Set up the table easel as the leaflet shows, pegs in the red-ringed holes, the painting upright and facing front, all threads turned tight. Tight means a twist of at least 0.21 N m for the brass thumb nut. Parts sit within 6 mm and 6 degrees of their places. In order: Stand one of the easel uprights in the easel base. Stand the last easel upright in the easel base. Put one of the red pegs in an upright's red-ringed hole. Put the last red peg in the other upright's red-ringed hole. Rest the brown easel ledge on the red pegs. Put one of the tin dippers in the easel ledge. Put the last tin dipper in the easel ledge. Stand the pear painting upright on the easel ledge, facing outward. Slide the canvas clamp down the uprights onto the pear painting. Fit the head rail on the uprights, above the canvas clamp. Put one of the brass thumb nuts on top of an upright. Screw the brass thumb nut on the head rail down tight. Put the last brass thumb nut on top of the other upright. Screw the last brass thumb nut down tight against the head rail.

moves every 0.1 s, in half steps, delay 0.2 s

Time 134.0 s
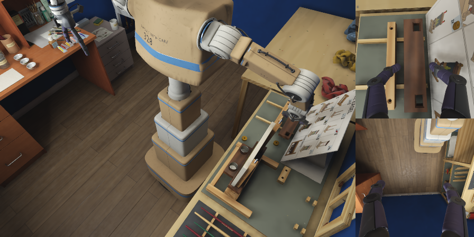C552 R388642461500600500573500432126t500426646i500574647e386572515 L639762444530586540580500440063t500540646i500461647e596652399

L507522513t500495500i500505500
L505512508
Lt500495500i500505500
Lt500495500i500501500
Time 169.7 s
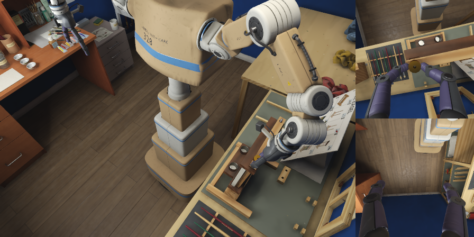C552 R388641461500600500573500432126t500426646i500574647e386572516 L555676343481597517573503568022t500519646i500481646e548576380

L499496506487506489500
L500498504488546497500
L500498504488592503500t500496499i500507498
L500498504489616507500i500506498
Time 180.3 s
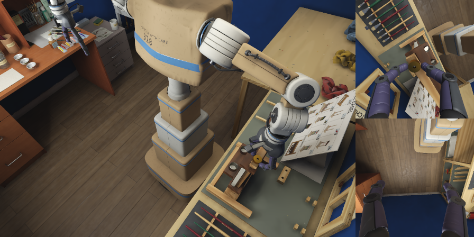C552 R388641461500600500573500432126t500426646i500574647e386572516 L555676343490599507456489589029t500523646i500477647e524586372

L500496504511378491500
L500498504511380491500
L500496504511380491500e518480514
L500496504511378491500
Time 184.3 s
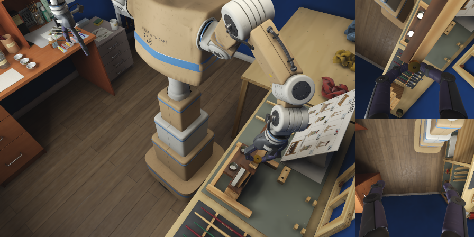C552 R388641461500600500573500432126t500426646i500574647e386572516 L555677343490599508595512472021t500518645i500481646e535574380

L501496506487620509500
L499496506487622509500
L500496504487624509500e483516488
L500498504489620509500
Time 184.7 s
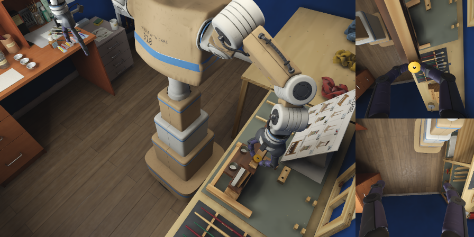C552 R388641461500600500573500432126t500426646i500574647e386572516 L555677343490599507539511409021t500518646i500481646e530578378

L500498504489622509500
L500496504487624509500
L500496504487622509500
L500496504487624509500e489518489
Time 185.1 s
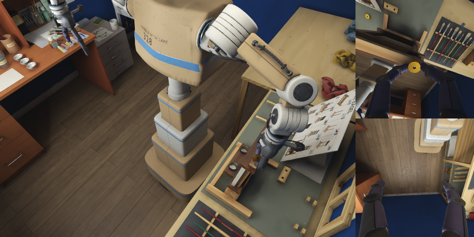C552 R388641461500600500573500432126t500426646i500574647e386572516 L555677343490599507456502410021t500518646i500481646e526582375

L500498504487622509500
L500498504489620509500
L500496504489624509500e491516491
L500496502487622509500e498506496
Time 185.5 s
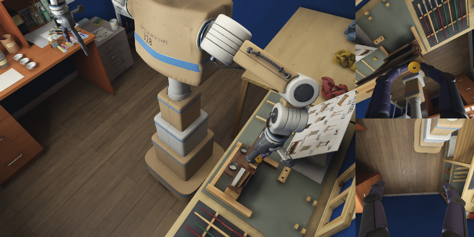C552 R388641461500600500573500432126t500426646i500574647e386572516 L555677344490599507406493466021t500518646i500481646e524584373

L500496502487624509500e500500500
L500496504487620509500e500500500
L500496504487624509500e500502498
L500496504489616509500e500502498
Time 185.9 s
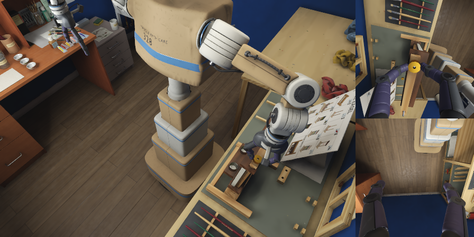C552 R388641461500600500573500432126t500426646i500574647e386572516 L555677343490599507420488558021t500518646i500481646e523586372

L500496504492576505500
L500496504496532502500
hold
hold
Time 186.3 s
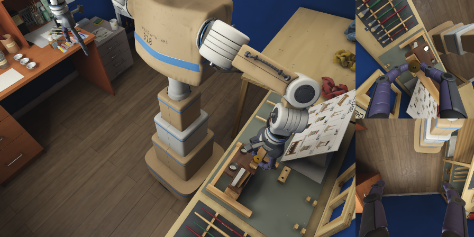C552 R388641461500600500573500432126t500426646i500574647e386572516 L555677343490599507463490592021t500518646i500481646e523587372

Lt500491497i500513496
L498496504500498500500t500497499i500505499
L498496504502492498500t500501500i500499500
L500498502502480498500t500503500i500497500
L500498502506446495500t500505500i500495500
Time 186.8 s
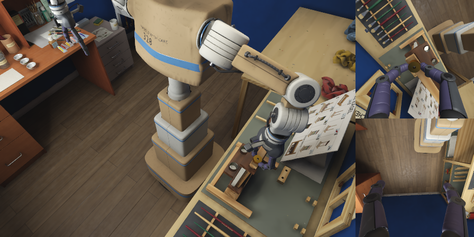C552 R388641461500600500573500432126t500426646i500574647e386572516 L555677343490599507462489592022t500519646i500480646e523587372

L502498502507410493500t500508500i500494500e513482511
L500496504509390493500t500506500i500496500
L500496504511388493500
L500496504511388491500
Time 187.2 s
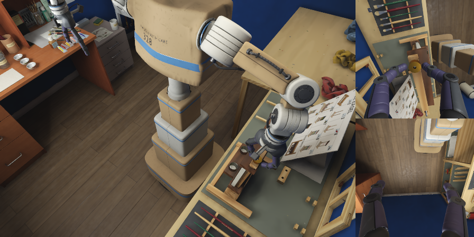C552 R388642461500600500573500432126t500426646i500574647e386572516 L555677343490599507426488566034t500525646i500475646e524585373

L500496502511390491500e513482513
L498496504511390491500
L500496504511388491500
L500496504511388491500
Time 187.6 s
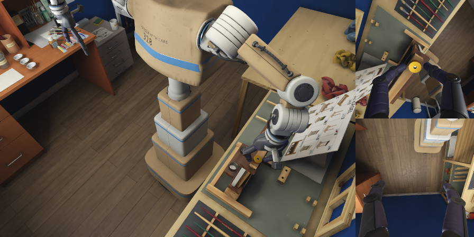C552 R388642461500600500573500432126t500426646i500574647e386572516 L555677343490599508401490492037t500527646i500474646e527581375

L500496504509390491500e519482512
L500496504509388491500
L498496504511388491500
L498498502511388491500
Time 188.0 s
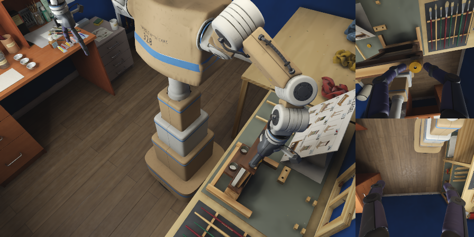C552 R388641461500600500573500432126t500426646i500574647e386572516 L555677343490599507436499424037t500527646i500474646e531578378

L500498502511390491500
L500496504511390493500e525488512
L500496504511388493500
L500496504511386491500
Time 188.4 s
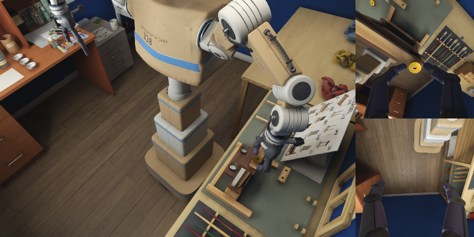C552 R388641461500600500573500432126t500426646i500574647e386572516 L555677343490599508519510402037t500527646i500474646e536574381

L498496504509396491500
L498496502505432493500
hold
hold
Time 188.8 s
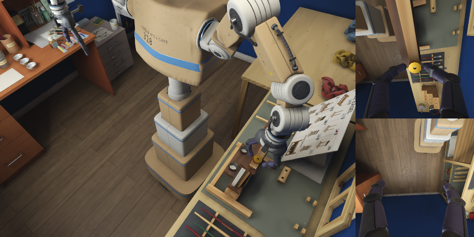C552 R388641461500600500573500432126t500426646i500574647e386572516 L555677343490599507577512437037t500527646i500474646e540572383

L500498504500500500500
hold
L500496504500498500500t500496500i500504500
L500496504502488500500
L498496502502480500500t500496500
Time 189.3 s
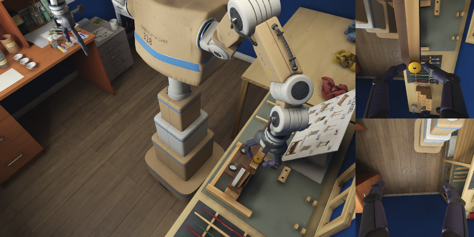C552 R388641461500600500573500432126t500426646i500574647e386572516 L555677343490599507578512439037t500527646i500474646e540572383

L498496502502482500500t500496500i500504500
Lt500496500i500504500
L500496504t500499500i500502500
L500496504498508500500t500495499i500508498
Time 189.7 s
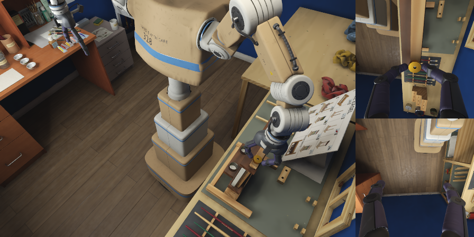C552 R388641461500600500573500432126t500426646i500574647e386572516 L555677343490599508585513448027t500522646i500478646e541572383

L500496504494546503500t500490497i500514495e494502499
L500496504491590507500t500487495i500518493
L500496504489614509500
L500496504487618509500t500487495i500518493
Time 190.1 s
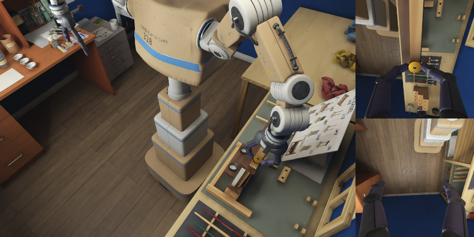C552 R388642461500600500573500432126t500426646i500574647e386572516 L555677343490599508572513432022t500519646i500481646e540573383

L500496504487620509500t500488496
L500496504487618509500
L500496504487618509500e481512488
L500496504487620509500
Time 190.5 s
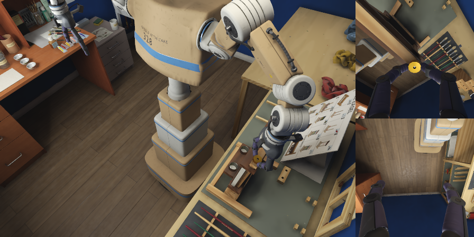C552 R388641461500600500573500432126t500426646i500574647e386572516 L555677343490599508497507400021t500519645i500481646e534575380

L501496506487620509500
L501496506487618509500
L500496504487620509500e483516488
L500496504487620509500
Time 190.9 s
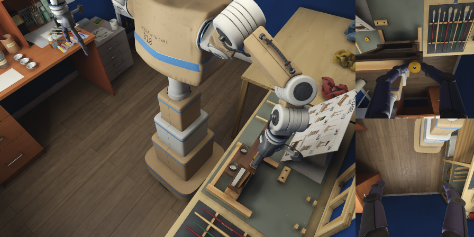C552 R388641461500600500573500432126t500426646i500574647e386572516 L555677343490599507423497436021t500519646i500481646e530578377

L498496504487620509500
L500496504487620509500
L500496502489618507500e487520487
L500496502489618509500
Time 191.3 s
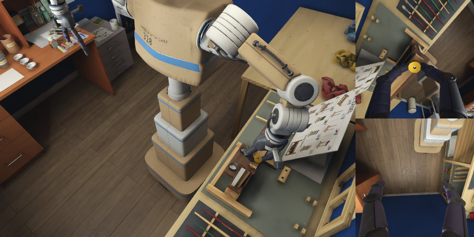C552 R388641461500600500573500432126t500426646i500574647e386572516 L555677343490599507402489516021t500519646i500481646e526582374

L500496504487618509500
L500496504489610509500
L500496504492574505500
L500496504496530502500
